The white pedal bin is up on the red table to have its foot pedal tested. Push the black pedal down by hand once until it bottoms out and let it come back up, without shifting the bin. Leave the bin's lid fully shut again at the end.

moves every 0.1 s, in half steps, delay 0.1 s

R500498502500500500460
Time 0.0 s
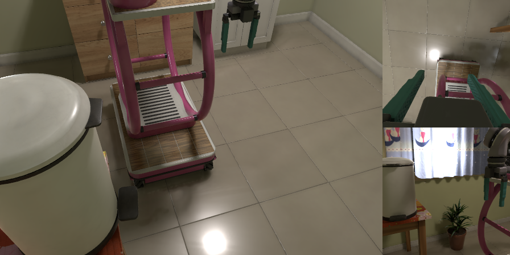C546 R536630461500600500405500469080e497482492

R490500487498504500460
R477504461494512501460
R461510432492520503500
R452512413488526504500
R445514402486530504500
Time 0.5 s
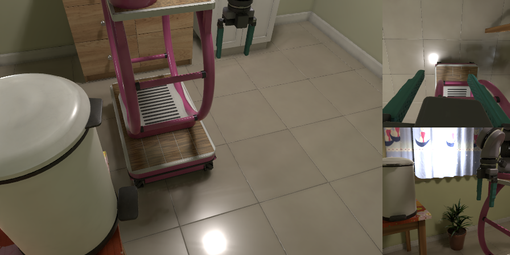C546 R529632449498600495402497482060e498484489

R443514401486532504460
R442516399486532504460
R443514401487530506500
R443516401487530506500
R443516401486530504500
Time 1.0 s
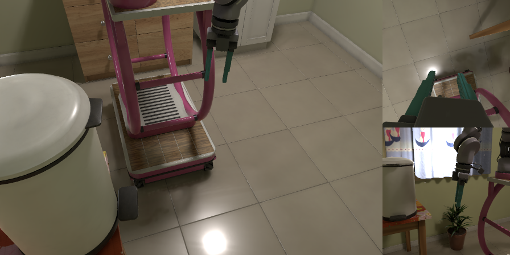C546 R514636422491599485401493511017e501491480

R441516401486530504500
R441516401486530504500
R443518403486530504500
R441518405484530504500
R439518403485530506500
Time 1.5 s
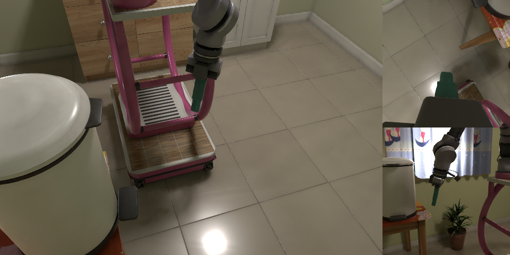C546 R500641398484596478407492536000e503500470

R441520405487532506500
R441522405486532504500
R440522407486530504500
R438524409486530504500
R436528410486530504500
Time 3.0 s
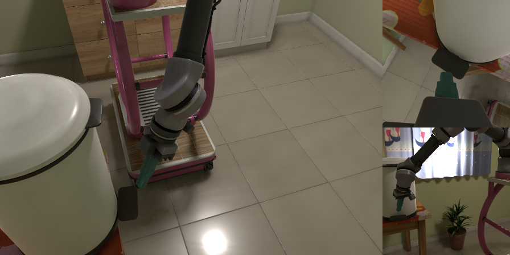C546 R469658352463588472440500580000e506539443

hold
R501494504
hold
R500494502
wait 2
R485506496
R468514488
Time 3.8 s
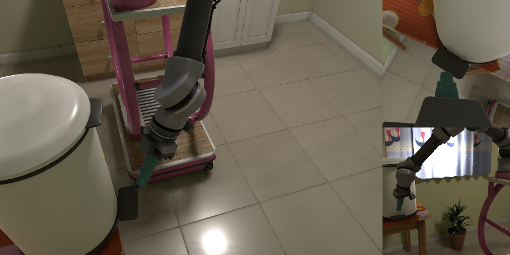C546 R469657352463588472440500580000e506539444

R460526485
R464534487
R473540491
R483538494
R494534499
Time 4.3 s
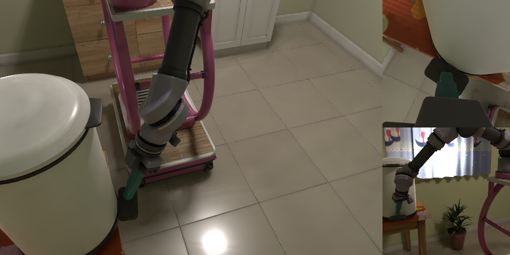C546 R460667348462588472440500580000e500547437

R498526500
R500522502
R498524502
R498532502
R498536502
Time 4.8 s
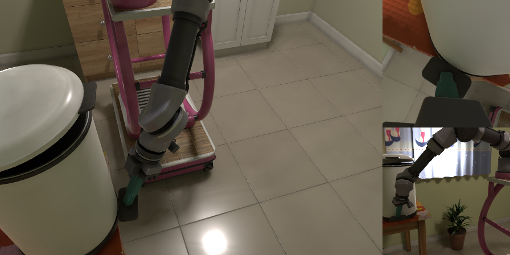C546 R460671348462588471440500580000e500550437

R498536502
R498534502
R498530502
R498526502
R500522502
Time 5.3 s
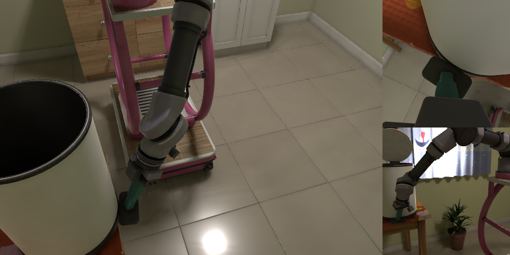C546 R459677348462588472440500580000e500555435

R500518502
hold
hold
R500504502
R500490502
R500474502
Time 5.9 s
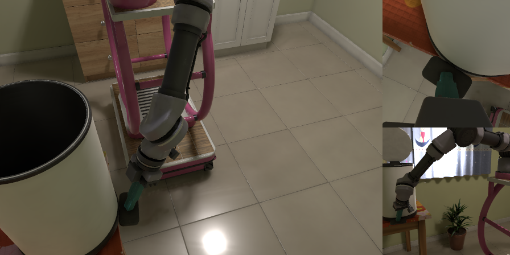C546 R459677348462588472440500580000e500555436

R500460502
R501454504
R505448505
R516438514
R531430524500500500540
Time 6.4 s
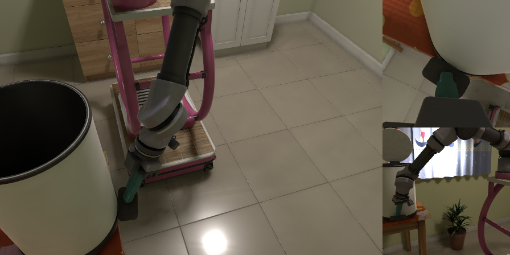C546 R461665349463588472440500580000e501545438

R549426538500500500540
R561428549500500500540
R567436552500500500540
R563446548500500502540
R552462540500500502540
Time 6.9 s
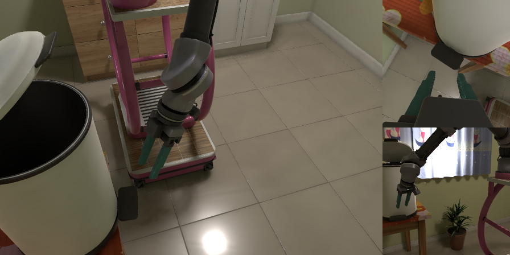C546 R474649359463588471439500580053e509532449

R536474530
R518486516
hold
hold
hold
hold
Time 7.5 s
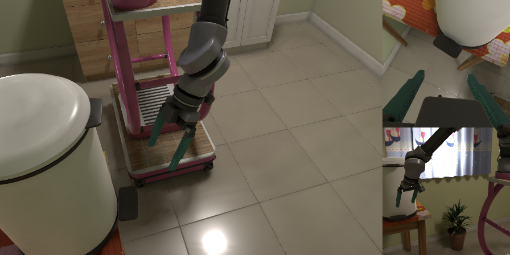C546 R481645364462588471439500580080e515527457

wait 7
R498498500
hold
hold
hold
hold
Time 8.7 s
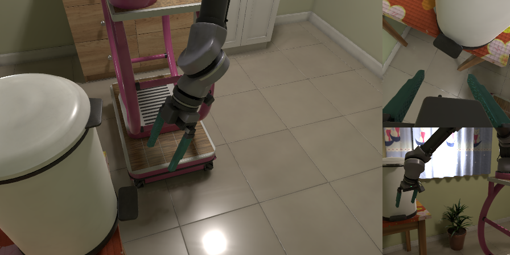C546 R480645363462588471439500580080e515528456

hold
hold
hold
hold
hold
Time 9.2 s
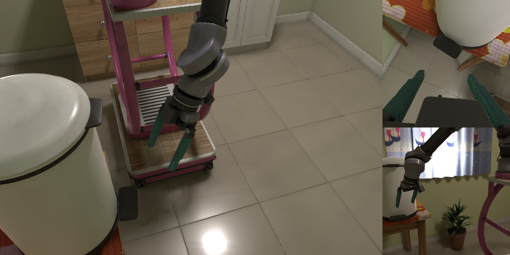C546 R480645363462588471439500580080e515528456

done
